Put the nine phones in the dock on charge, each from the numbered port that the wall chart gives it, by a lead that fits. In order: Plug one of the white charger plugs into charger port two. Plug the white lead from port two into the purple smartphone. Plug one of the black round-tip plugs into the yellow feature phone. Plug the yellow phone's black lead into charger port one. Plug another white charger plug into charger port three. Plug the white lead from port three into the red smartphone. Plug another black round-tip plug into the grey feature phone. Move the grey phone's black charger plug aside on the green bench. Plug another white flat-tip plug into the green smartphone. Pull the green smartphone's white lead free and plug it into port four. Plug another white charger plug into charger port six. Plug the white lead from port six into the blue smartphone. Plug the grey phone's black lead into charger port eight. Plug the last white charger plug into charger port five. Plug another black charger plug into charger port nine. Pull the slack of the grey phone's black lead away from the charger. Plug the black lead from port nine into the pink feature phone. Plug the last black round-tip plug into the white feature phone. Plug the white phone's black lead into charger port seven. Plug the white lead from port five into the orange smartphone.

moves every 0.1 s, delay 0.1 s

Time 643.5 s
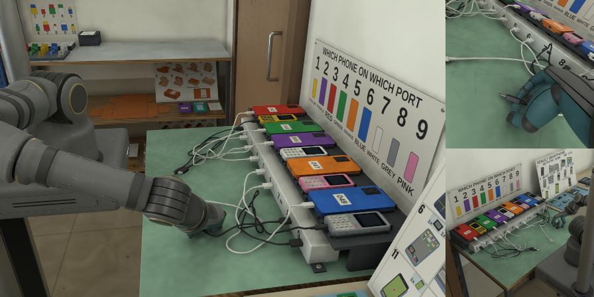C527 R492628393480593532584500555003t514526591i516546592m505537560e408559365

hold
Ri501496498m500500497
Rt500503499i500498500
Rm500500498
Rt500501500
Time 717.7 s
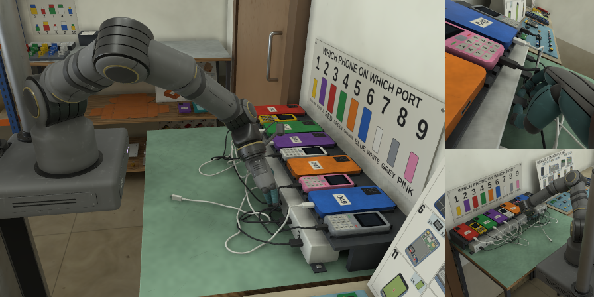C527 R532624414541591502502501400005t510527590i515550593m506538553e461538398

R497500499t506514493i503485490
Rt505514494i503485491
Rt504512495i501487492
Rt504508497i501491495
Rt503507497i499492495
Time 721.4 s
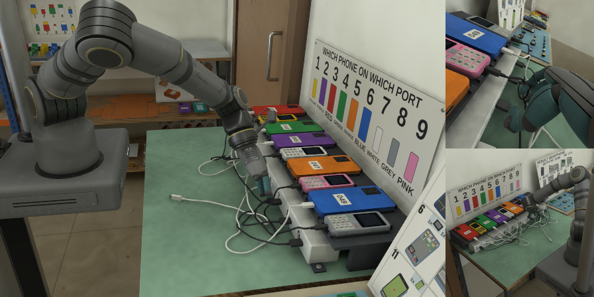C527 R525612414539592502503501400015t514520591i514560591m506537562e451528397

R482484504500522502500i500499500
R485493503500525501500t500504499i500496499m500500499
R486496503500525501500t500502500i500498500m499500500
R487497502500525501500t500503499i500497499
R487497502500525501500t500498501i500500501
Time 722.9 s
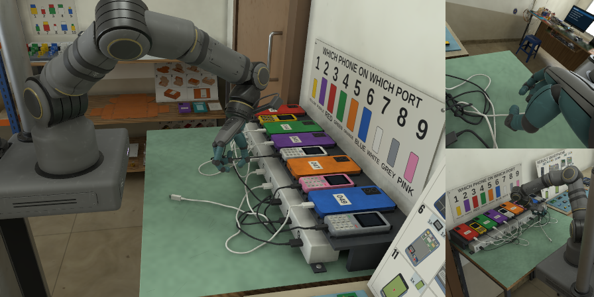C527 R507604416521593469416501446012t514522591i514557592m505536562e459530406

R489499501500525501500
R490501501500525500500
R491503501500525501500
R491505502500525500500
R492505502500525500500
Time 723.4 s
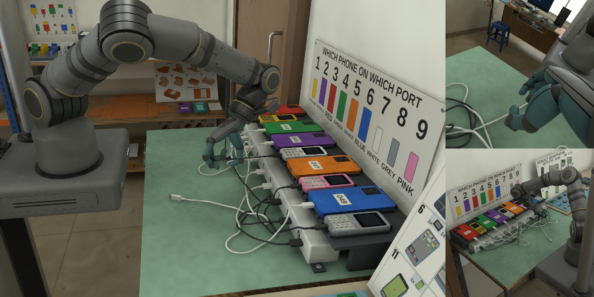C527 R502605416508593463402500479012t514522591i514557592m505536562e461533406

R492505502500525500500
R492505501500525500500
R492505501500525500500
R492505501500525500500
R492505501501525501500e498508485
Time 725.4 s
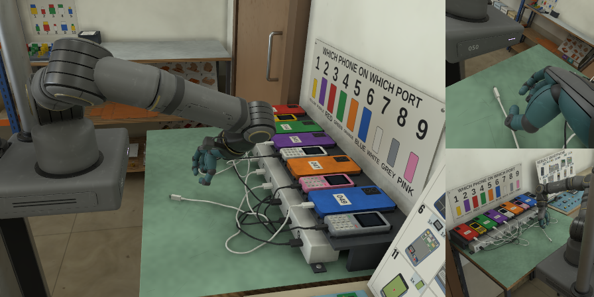C527 R487614419465593486465501594012t514522591i514557592m505536562e444545378

R492505501501525500500e467521475
R492505501501525500500e466523477
R492505501500524500500e467517482
R492504501500524500500e469509487
R494503501500518500500
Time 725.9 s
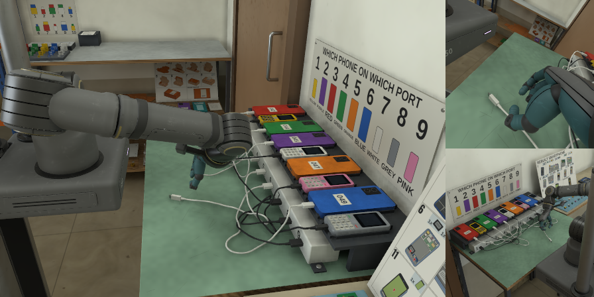C527 R483616420463593500500500600012t514522591i514557592m505536562e431552369

hold
hold
hold
hold
R494506501500503500500t500504499i500496500
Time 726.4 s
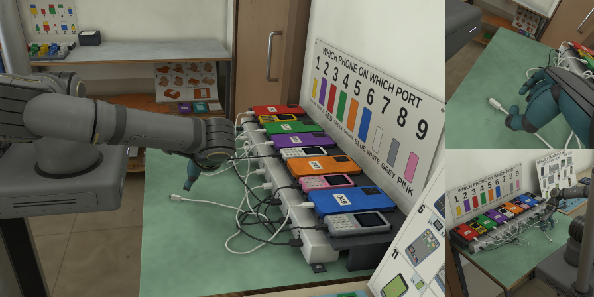C527 R482616420463593505513500599012t514522591i514557592m505536562e428552368

R489513503499506500500t500505499i500495500
R484518504499508501500i501495500
R484519504499508501500i501496500
R487518503499506500500
R490516502499505500500t501501500i500498500
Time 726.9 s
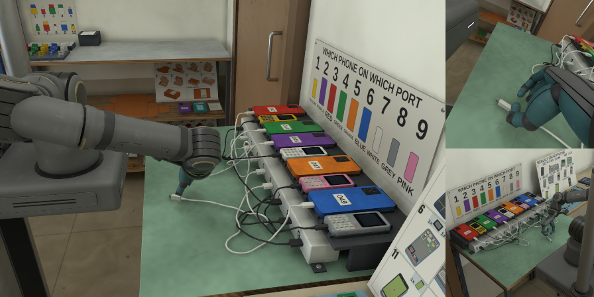C527 R477623421463593507522501598004t514527590i515551592m505536562e423552367

R495513501t501502500
R498511500t500499500i500498499
R499507498t500503498i501494497m501500499
R499504496t500500499i500499500m500500501
R499501494t500505499i500496499m500500499
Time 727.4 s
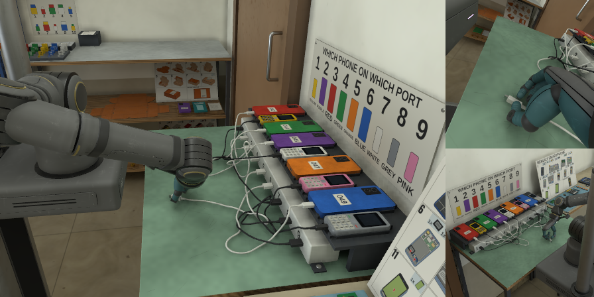C527 R475627421463593507524502597000t515529589i516547590m505536562e422553367

R499500493t500500501i499503501m500500501
R499501493i499503501
R499502493i499504502
R499504495t500499501i499503502
R500505497
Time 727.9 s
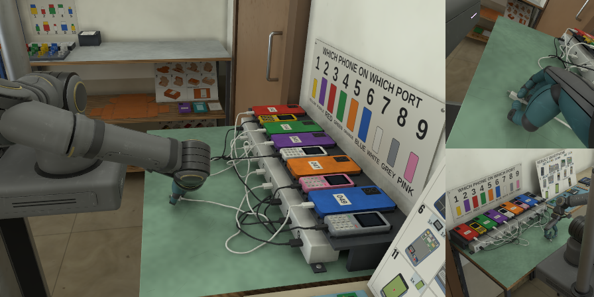C527 R475627419463593508524502597001t515529590i515550591m505536562e420553367

R500507499
R500507501
Ri499502503
R500506500i499503504
Ri499504505
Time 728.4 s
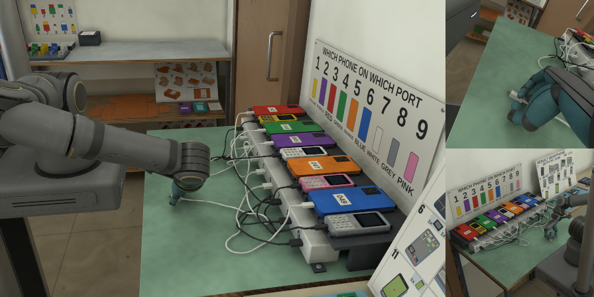C527 R475627419464593508524501597001t515529591i516548589m505536562e420553367

R500506499i499505506
Ri498505506
Ri498506506
R500504499
R500501500499502501500i498507507
R500499502
R501498505i498507506
R502499507
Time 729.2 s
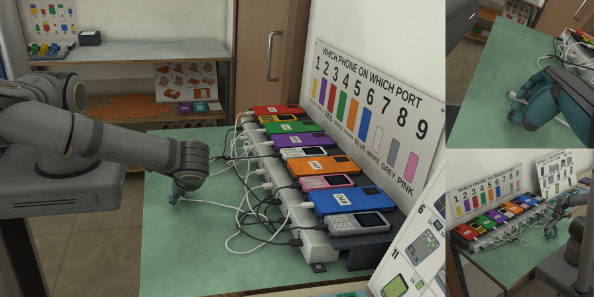C527 R475626419463593508526502597001t515529591i515549593m505536562e420552367

R502500508500500500500
R502503507
R501505505i499506502
R501507502i499505501
R501505501i500499498
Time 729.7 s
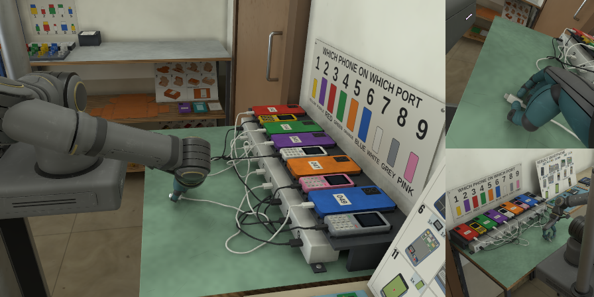C527 R475627422463593508526502597005t515529591i514555596m505536562e421553367

R501503500i501495497
R500501499i501495497
R500500497
R499500496
R499500496
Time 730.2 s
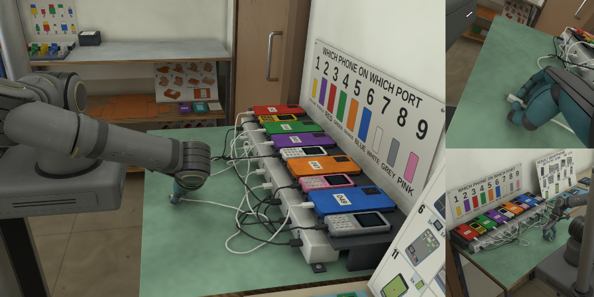C527 R475628421463593508526502597002t515529591i515550592m505536562e421553367

R499500496
R500500496
R500500496
R500500497
R499501497
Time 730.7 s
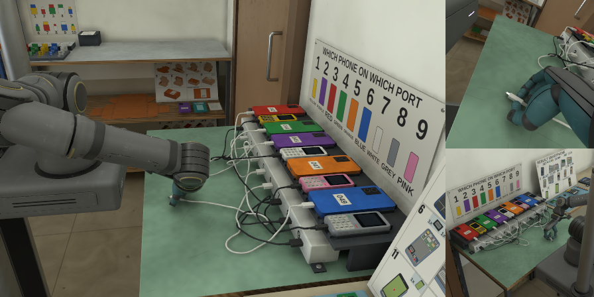C527 R475628419463593508526502597002t515529591i515550592m505536562e420553367

hold
R500502498
Re499504499
R501502501
hold
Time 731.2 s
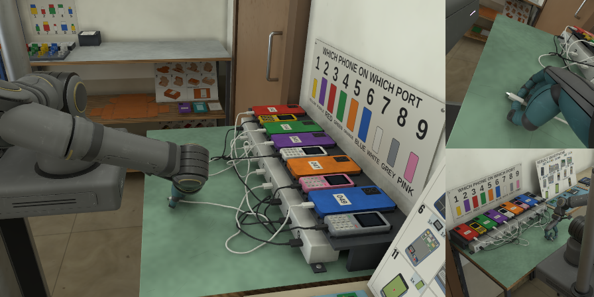C527 R474629419463593508526502597002t515529591i515550592m505536562e420554366

hold
hold
hold
hold
hold
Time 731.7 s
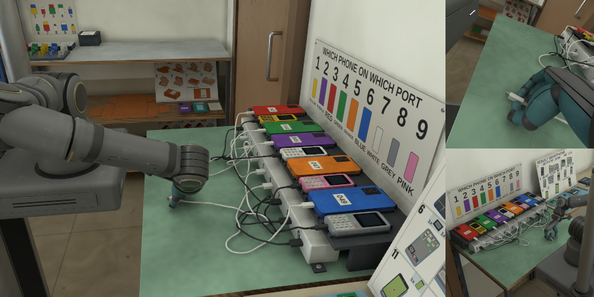C527 R474629419463593508526502597002t515529591i515550592m505536562e420554366

R501498501
R501495501t500501500i500497500
R501494501t500500499i500498499
R500494501t500504498i501494497m500500498
R500496501t500499500i500499499m500501500
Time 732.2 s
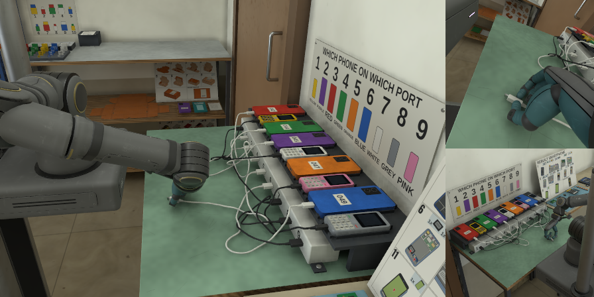C527 R475627419463593508526502597000t515530590i515548591m505536562e420553367

Rt501503498i501496498m500500499
R501500500t501508496i501493496m500500498
R501502500t501510495i502491495m500500497
R501503500t499498502i499504502m500500502
R500503500i499505503m500500502
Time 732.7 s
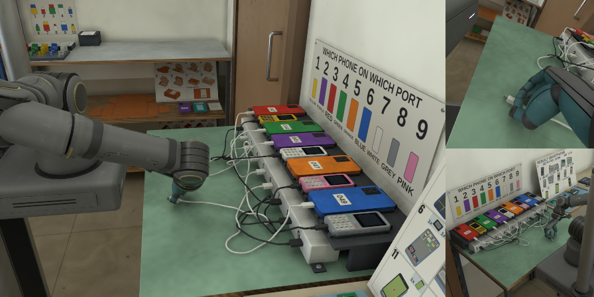C527 R475627419463593508526502597000t515534588i516544589m505536560e420553367

hold
Rm500500501
Rt499497503i499503502
Rt499496503
Ri499504503
Rt499495504
R501502500t499488503i498510502
R501500500t499486503i498512502
R501499501t500486503
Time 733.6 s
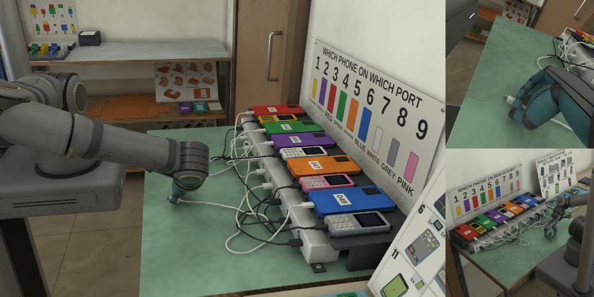C527 R475627419464593508526502597004t515528590i515552592m505536562e420553367

Rt500494501i500501499
Rt500502499i500497499
R500501501t500505498
R501502501i500498500
R501503501
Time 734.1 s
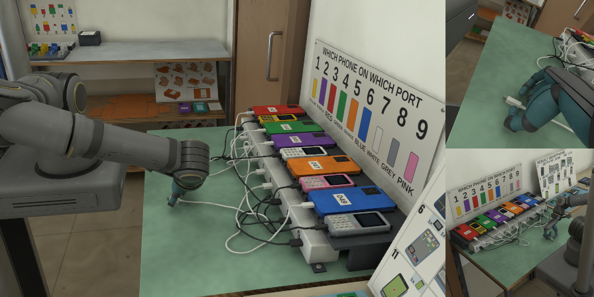C527 R475627420463593508526502597011t514522591i514555592m505536562e420553367

R501502501
R501501502t500501500
R501500504
R502500505
R502499505
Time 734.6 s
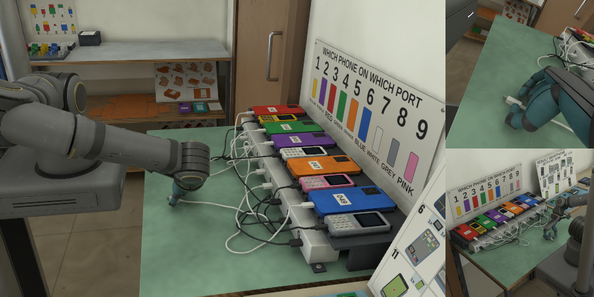C527 R475628420463593508526502597009t515524590i514555592m505536562e421553367

R502499504
R501500504
R501500504
R501500504
R502500504
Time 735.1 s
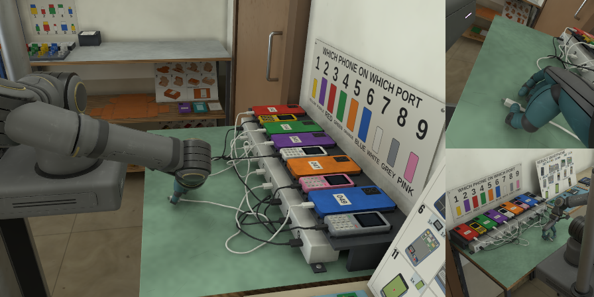C527 R475628422463593508526502597009t515524590i514555592m505536562e422553367

hold
hold
hold
hold
R499501499501499500500
R498502497502497500500
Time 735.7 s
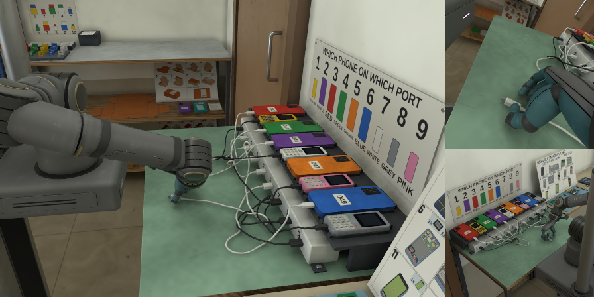C527 R476628423463593508526502597009t515524590i514555592m505536562e422553367

R497503496
R498503497
R499503498
hold
R500502500
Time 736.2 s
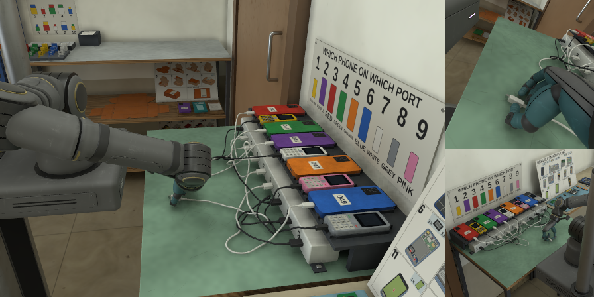C527 R475629422463593509523500597009t515524590i514555592m505536562e422555367

R500501500
Rt500504500i501494500
hold
Ri501494500
Rt500502500i501494500
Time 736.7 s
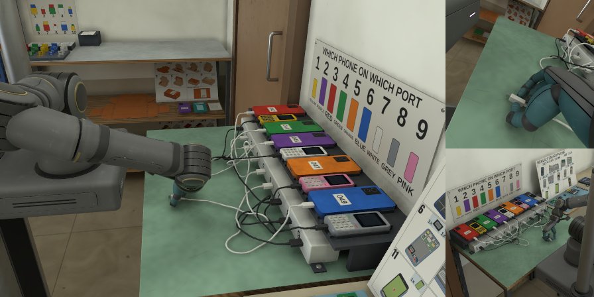C527 R475629422463593509523500597003t515527591i515550592m505536562e422555367

Ri500494500
Rt500502500i500495499
Rt500500499i500498498
Rt501502498i501497497m500500498
Rt501504497i501496497m500500497
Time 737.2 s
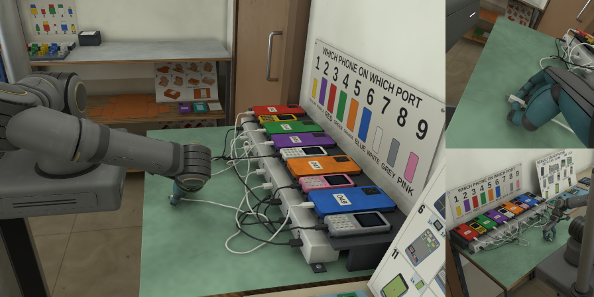C527 R475629422463593509523500597000t515528591i516545592m505536562e422555367

hold
Ri501496498m500500497
Rt500504499
Rm500500497
hold
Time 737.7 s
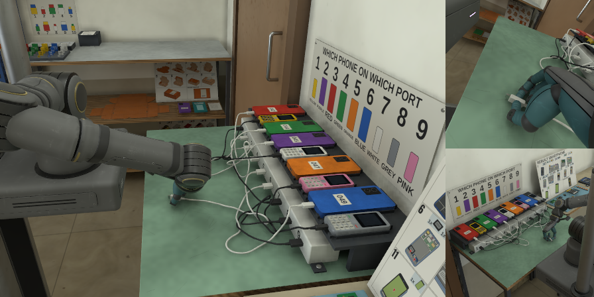C527 R475629422463593509523500597000t515529590i516544591m506536558e422555367

hold
R501498500496500501500t500505498i500494497m500500497
R501496500491500502500t500506498
R501495501485500503500t501506498
R501494501482500504500m500501499
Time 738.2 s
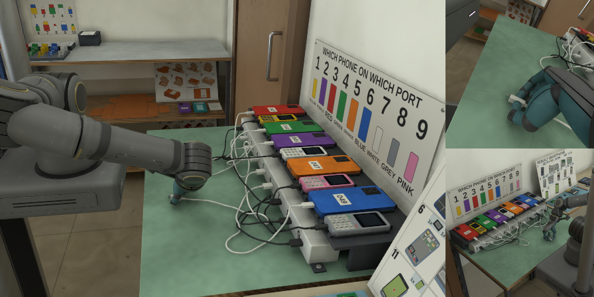C527 R475629421462592504523506597000t514529590i516545592m506537554e424551368

R501495501479500504500m500501499e519471515
R501496501479500504500e521471518
R500497501478500505500e523472520
R500497501478500505500
R501497501478500505500
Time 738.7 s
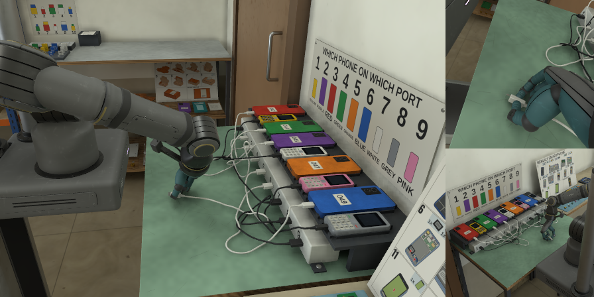C527 R474627421457588480522532592000t515529590i516545592m506537553e430541373

R501497501479500506500
R501498501479500506500
R501498501479500505500
R501498500478500505500
R501497500479500505500
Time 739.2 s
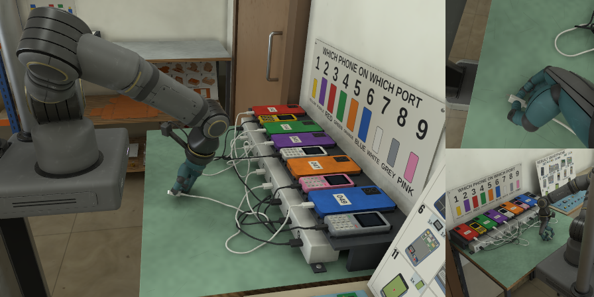C527 R474625420450573453518562576000t515529590i516545592m506537553e443531386

R501498500481500505500
R500499501485500504500
R500499500490500502500
hold
hold
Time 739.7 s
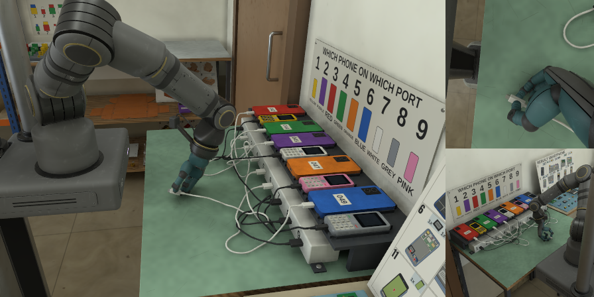C527 R474624420447558439515578561000t515529590i516545592m506537553e449530393

hold
hold
R500500501498500501500t501503498i501497498
R501500501495500502500t500501500i500499500
R501500503t500499500i500501500
R502499506t500498500i500502500
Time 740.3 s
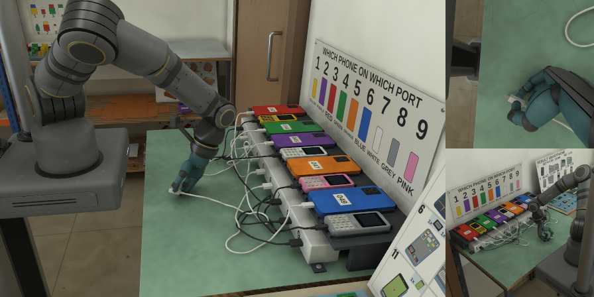C527 R474624420446555436514581557000t515529590i516545592m506537553e451530395

R503499509502500500500t500497500i500502500e503504499
R504499511505500498500t500497500i500503500e499504496
R504498510509500497500t500495500i499508499m500499503
R503497508512500497500t500497500i499507499m500499506
R502496505514500497500t500499500m500499506
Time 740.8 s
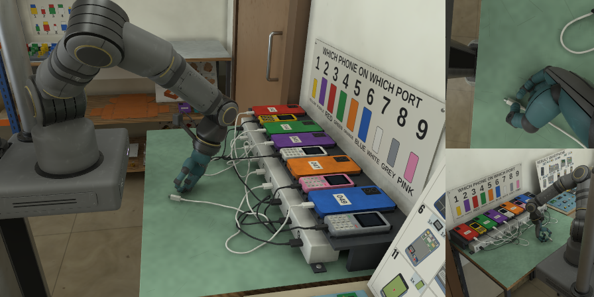C527 R475624424447559439515578561008t515524590i515552592m506537555e450531393

R502496503515500496500t500499500i500504500m500500505
R502496501516500496500i500503500m500500504
R502496499517499495500
R502496497519499495500
R502496495521500494500
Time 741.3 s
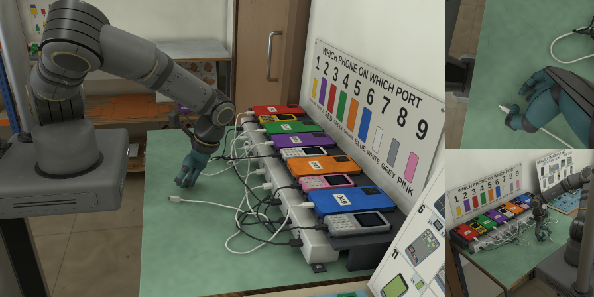C527 R476623425451573453518561577011t515523590i515557592m506536562e443532386

R502496494522500494500
R503496494522500493500
R503496494523500494500e472525472
R503496494523500494500e473529473
R503496494523500495500e474532475
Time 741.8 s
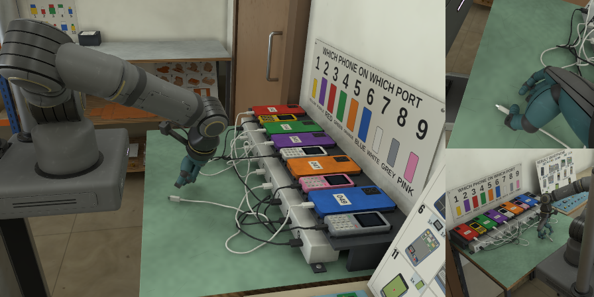C527 R477622424457587476522536591012t515523590i515557592m506536562e433537377

R503496495522500495500
R503497495521500496500
R503497496518500497500
R502498497512500498500
hold
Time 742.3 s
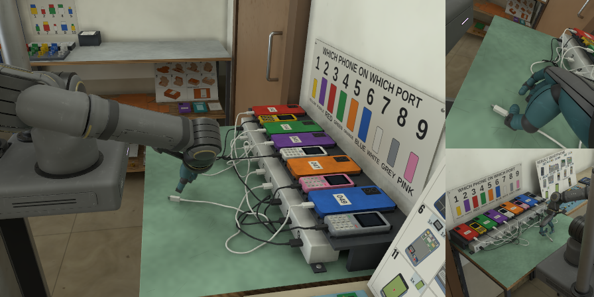C527 R479621423463593506523503597012t515523590i515557592m506536562e424551368

R500500499503500500500
hold
hold
hold
R495507499499497501500
